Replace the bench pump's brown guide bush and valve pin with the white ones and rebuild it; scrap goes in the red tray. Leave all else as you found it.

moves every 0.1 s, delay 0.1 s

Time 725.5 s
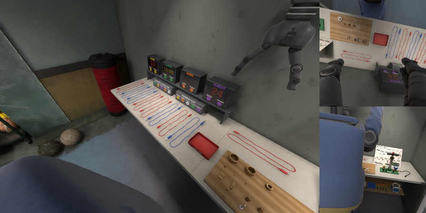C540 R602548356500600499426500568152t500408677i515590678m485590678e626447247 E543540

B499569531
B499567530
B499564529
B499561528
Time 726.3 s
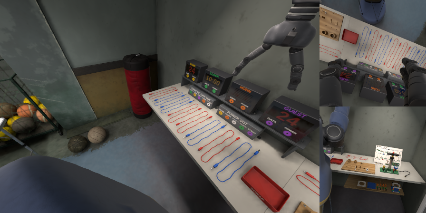C540 R603548356500600499426500568152t500408677i515590678m485590678e627447246 E543540

B500537517
B500532514
B500525511
B500519509
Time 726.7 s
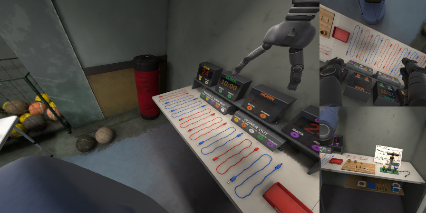C540 R603548356500600499426501568152t500408677i515590678m485590678e627447246 E543540

B500512506
B500506503
hold
hold
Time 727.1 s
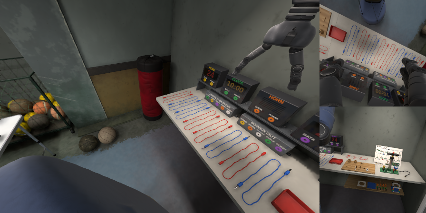C540 R603548356500600499426500568152t500408677i515590678m485590678e627447247 E543540

hold
R497499501
hold
hold
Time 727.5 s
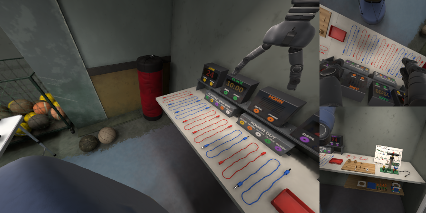C540 R602548356500600499426500568152t500408677i515590678m485590678e626447247 E543540

hold
hold
E498499
E484499
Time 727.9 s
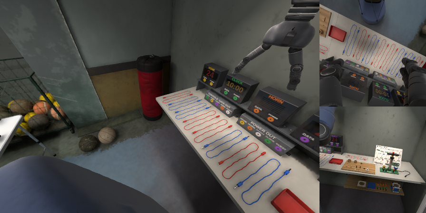C540 R602548356499600499426500568152t500408677i515590678m485590678e626447247 E543540

E460497
E431495
E402493
E377492
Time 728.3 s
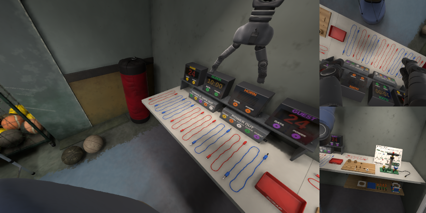C539 R568548377500600499412500547152t500408677i515590678m485590678e618448277 E528539

E356490
E343489
E336489
E338489
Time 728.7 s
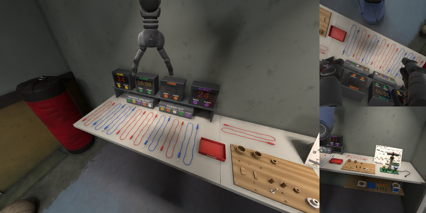C536 R465549385500600499401500483152t500408677i515590678m485590678e566449337 E491536

E346489
E361490
E383492
E410494
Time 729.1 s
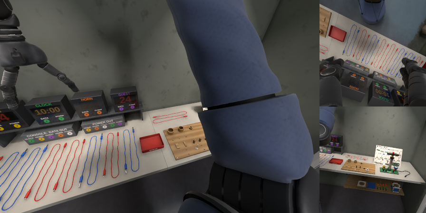C534 R381550332501600499431500428152t500408677i515590678m485590678e491449353 E454534

E441496
hold
hold
hold
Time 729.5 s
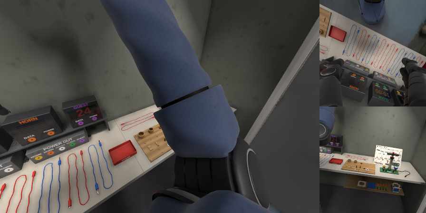C533 R363550305501600500446500416152t500408677i515590678m485590678e466450347 E443533

hold
hold
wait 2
R503500503497501500500t500508500i500492500m500492500
R506501509493502500500t500512500i500488500m500488500
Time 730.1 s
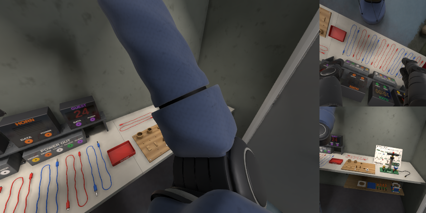C533 R363551305501600498446499416152t500410677i515589678m485589678e466451350 E443533

R511503519487504500500t500511500i500489500m500489500e521518541
R516504526482507500500t500509499i500490499m500490499e530528556
R519505530479507500500t500507500i500489500m500489500e533540566
R520507531478507500500t500506500i500489500m500489500e534546565
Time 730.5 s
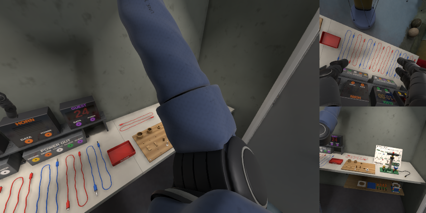C533 R369553315500597474439479423127t500424677i515573678m485573678e478462372 E443533

R520507529479507499500t500506500i500488500m500488500
R521507529480507499500t500507500i500489500m500489500
R522508529480508500500t500507500i500489500m500489500
R523508530480508500500t500508500i500488500m500488500
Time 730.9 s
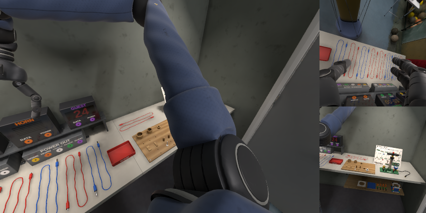C533 R378556328496584446431458441106t500431677i515560678m485560678e496484396 E443533

R525508532480508501500t500508500i500488500m500488500e549557541
R527509533480508501500t500509500i500488500m500488500e553557535
R528510532481508501500t500509500i500488500m500488500e554558530
R529511532482508501500t500509500i500488500m500488500e555557524
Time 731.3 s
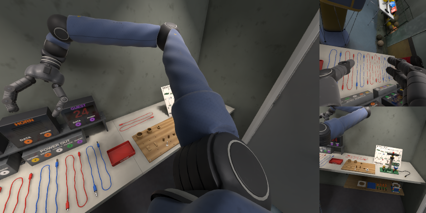C533 R389560342487565425426443464082t500441677i515546678m485546678e518509412 E443533

R532511533482508502500t500509500i500488500m500488500e558555517
R534511533482508502500t500509500i500495500m500495500e561553512
R537511534483509502500t500511500i500495500m500495500
R539512534485510502500t500512500i500497500m500497500
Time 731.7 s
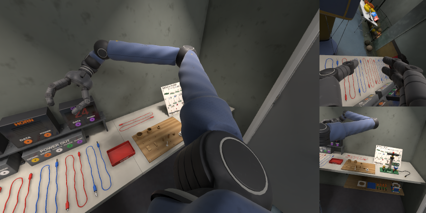C533 R403565357475543413424435490062t500452677i515537678m485537678e545532417 E443533

R543513534486510501500t500512500
R547513535486510502500t500504499i500495499m500495499
R550513534488511502500t500503500i500499500m500499500
R553513533489511501500t500508498i500495499m500495499
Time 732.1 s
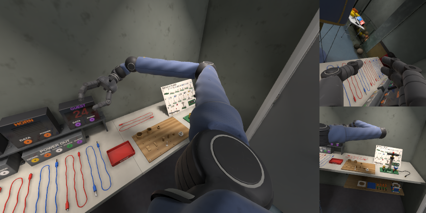C533 R423571373459524412426434516049t500461677i515532678m485532678e576549412 E443533

R555513532491511501500t500518496i500489497m500489497
R556512531493511501500t500502500i500501500m500501500
R556511530494511500500
R556510529495511499500e554513465
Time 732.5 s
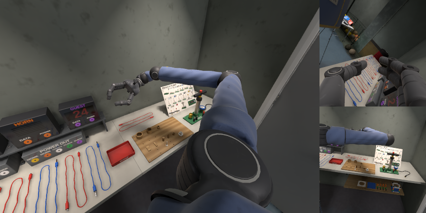C533 R446576388444514418432437536039t500469676i515530677m485530677e604555399 E443533

R557509528496510498500e549513466
R559509529497510498500e545512463
R559509528498510497500e541504465
R557507527499510496500e535499466
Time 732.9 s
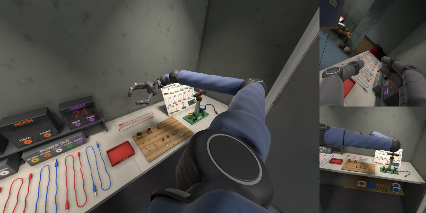C533 R471581402431512428437441551045t500465677i515533678m485533678e625560382 E443533

R557506528500510494500
R557505528501510493500
R555505528503509492500
R552504528504509490500
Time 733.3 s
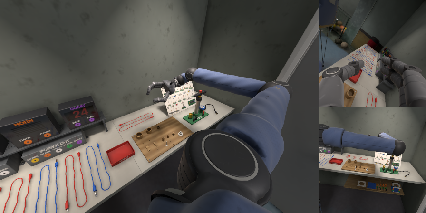C533 R496584416422519440441446560045t500465677i515533678m485533678e638555368 E443533

R548502526504509489500
R543502524504508489500
R540502524504507488500
R536501524505507488500
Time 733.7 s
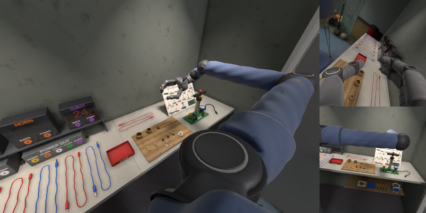C533 R517586428419535453441452565045t500465677i515533678m485533678e643540361 E443533

R534501523505507488500
R533501523505506487500
R532501523505506486500
R531501524505506486500
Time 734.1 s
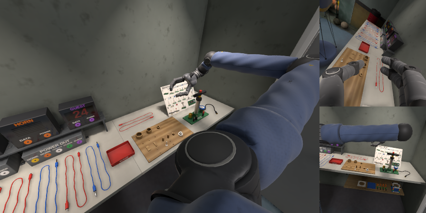C533 R532588439423553464440459568045t500465677i515533678m485533678e641524359 E443533

R531501524505506485500
R532501525505506484500
R531501526506506484500
R531501527506506484500
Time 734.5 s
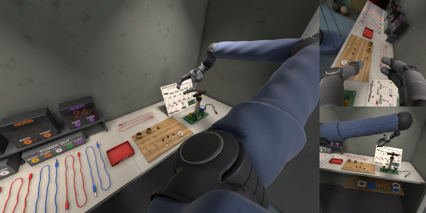C533 R547589451434571476438467571045t500465677i515533678m485533678e635508359 E443533

R532501528506506482500
R532502529506506481500
R532502529506506481500
R534498528506505480500
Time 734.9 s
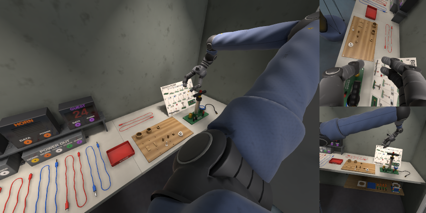C533 R563590465454588487437478574045t500465677i515533678m485533678e626495363 E443533

R535494526506505479500
R535491523506506478500
R535489519505506477500
R533487515504505478500
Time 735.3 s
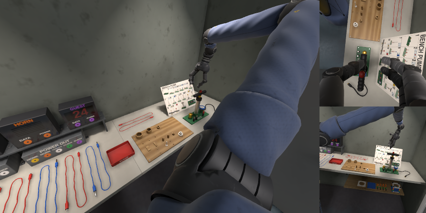C533 R580587476483599497438492578045t500465677i515533678m485533678e612481367 E443533

R523490509503504484500
R514495505502502490500
R507498501501501495500
hold
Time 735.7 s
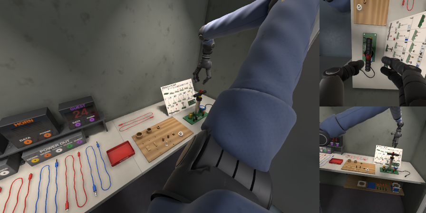C533 R587585479500600500441500580045t500465677i515533678m485533678e605476368 E443533

hold
hold
R500498498
hold
R501498497
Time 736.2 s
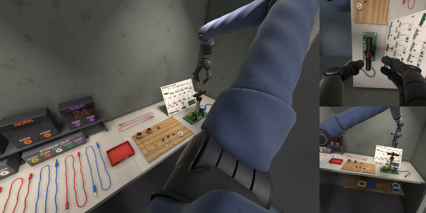C533 R587585479500600500441500580045t500465677i515533678m485533678e605476368 E443533

R501497496
hold
hold
hold
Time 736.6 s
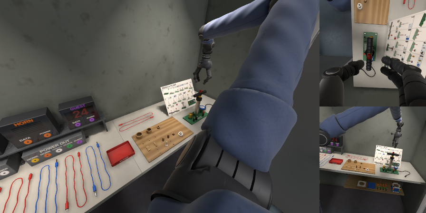C533 R588584479500600500441500580045t500465677i515533678m485533678e605476368 E443533

R502509497
R505520494
R507530493
R507535493
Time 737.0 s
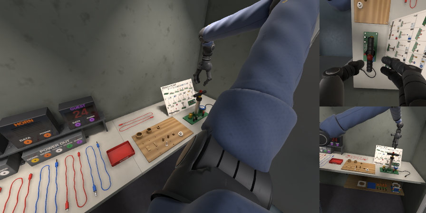C533 R589591478500600500441500580045t500465677i515533678m485533678e609480368 E443533

R504535495500500500500
R501531497e503518511
R500524498
R499518498
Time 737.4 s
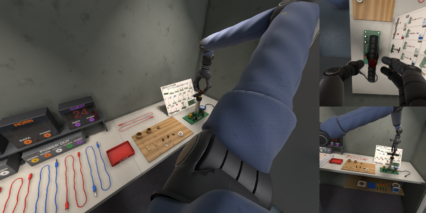C533 R590606476500600500441500580045t500465677i515533678m485533678e612486370 E443533

R500510498
hold
hold
hold
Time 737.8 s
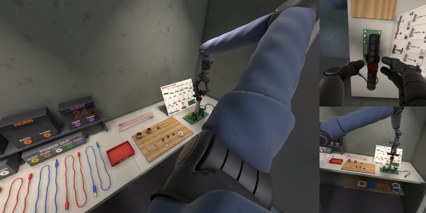C533 R590610476500600500441500580045t500465677i515533678m485533678e613488371 E443533

hold
hold
hold
R500498499
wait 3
Rt500505500i500495500m500495500
hold
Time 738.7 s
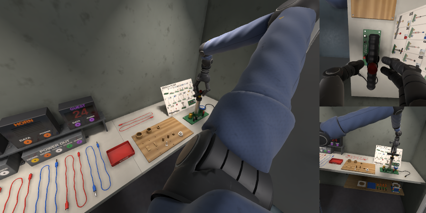C533 R590610476500600500441500580045t500465677i515533678m485533678e613488371 E443533

Rt500505500
Rt500505500i500495500m500495500
Rt500505500i500495500m500495500
Rt500505500
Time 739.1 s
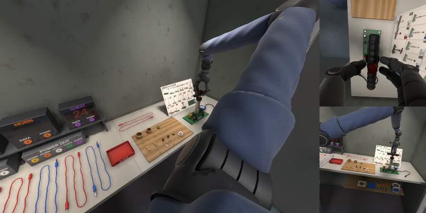C533 R590610476500600500441500580033t500472676i515527678m485527678e613488371 E443533

Rt500505500i500495500m500495500
Rt500505500i500495500m500495500
Rt500499500
Rt500512495i500492497m500492497
Rt500525489i500483493m500483493
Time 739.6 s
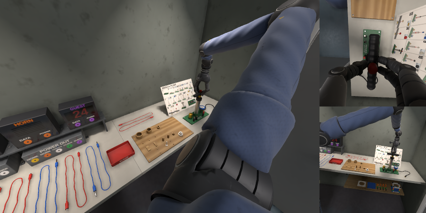C533 R590610476500600500441500580025t500475677i515522678m485522678e613488371 E443533

Rt500535482i500476489m500476489
R500491498t500533484
R500479498i500474489m500476490
R500464498t500529487i500477491m500478492
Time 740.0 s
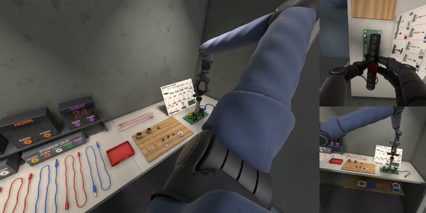C533 R590608476500600500440500580021t500478676i515522678m485521677e612486370 E443533

R500452498501500501500t500532484i500474489m500476490
R499448498
R501450498
R500461498
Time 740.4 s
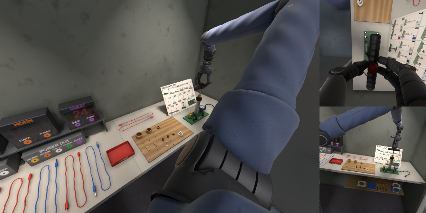C533 R590589476499600501440498580021t500478676i515522678m485521677e609477365 E443533

R500475499
R500486499500500500500
R500491498
R500493498
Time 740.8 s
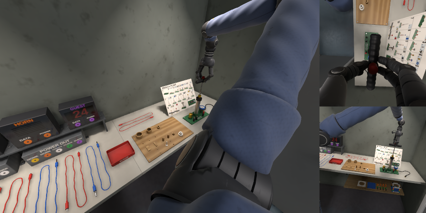C533 R590579476499600501441499580021t500478676i515522678m485521677e607473364 E443533

R500493498e494499505
R500492498
R500491498
R500493498
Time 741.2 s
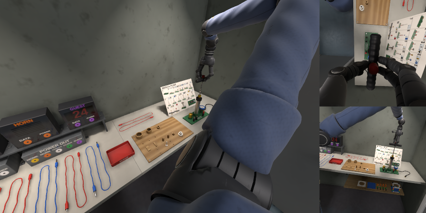C533 R590577476499600501440499580021t500478675i515522678m485521677e606472363 E443533

R501495498
R501495499
R500494499
R500493498
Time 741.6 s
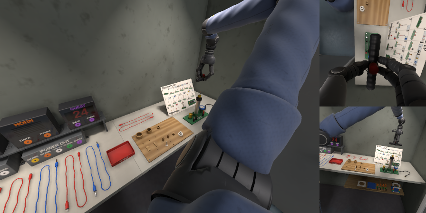C533 R590576476499600501441499580021t500478675i515522678m485521677e605471363 E443533

R500493498
R500493498
R500494498
R500495498
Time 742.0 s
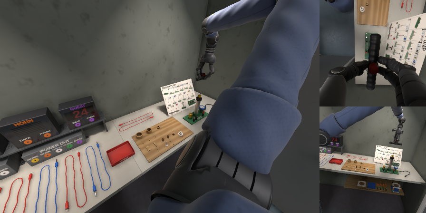C533 R590573476499600501440499580021t500478675i515522678m485521677e604470363 E443533

hold
hold
hold
hold
R497492497t500529487i500476490m500477491
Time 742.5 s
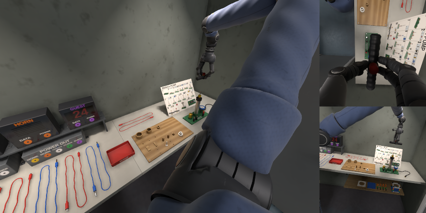C533 R590573476499600501441499580021t500478675i515522678m485521677e604470363 E443533

R491489494499500499500t500524490i500480492m500481493
R483506491t500521492i500482494m500484494
R477528489t500519493i500484494m500485495
R475539488t500518494i500485495m500487496
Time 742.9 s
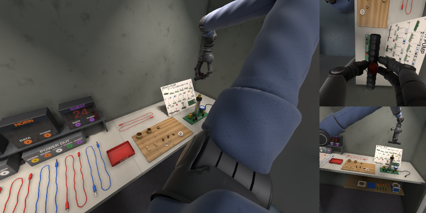C533 R584577474500600500440500580022t500477676i515522678m485521677e606471364 E443533

R474540488t500517494i500486495m500488496
R473539487t500516494i500487495m500489496e509521511
R473538486t500515494
R472539486i500488496
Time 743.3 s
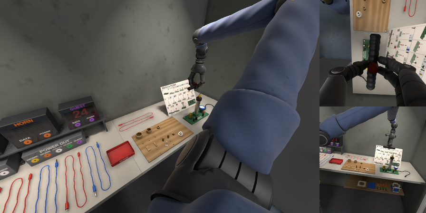C533 R571596468501600500440500580022t500477676i515522678m485522678e610479366 E443533

R473539487t500514495
R474539488m500490497
R473539488
R473539487
